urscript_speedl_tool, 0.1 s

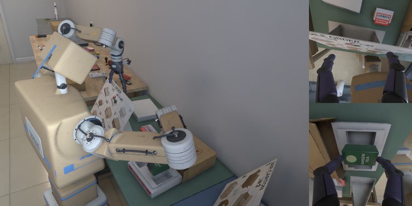R 64 750 766, -10 98 19, -84 2 -55, 83, tips 0 -52 146, 0 48 147. L -177 557 1148, 0 100 0, 65 0 -76, 126, tips 0 75 146, 0 -74 147. Base. Camera 1684, 3 50 87, 100 -5 0

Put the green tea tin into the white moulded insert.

speedl(in_tool([0.055, 0.007, 0.066, -0.05, -0.03, -0.07]), a=5) # right
rq_move(117) # right
set_thumb([0.000, 0.000, 0.000]) # right
set_index([0.000, 0.000, 0.000]) # right
speedl(in_tool([-0.003, 0.002, -0.001, 0.00, 0.00, 0.00]), a=5) # left
rq_move(0) # left
set_thumb([0.000, 0.000, 0.000]) # left
set_index([0.000, 0.000, 0.000]) # left
set_base([0.000, 0.000, 0.00])
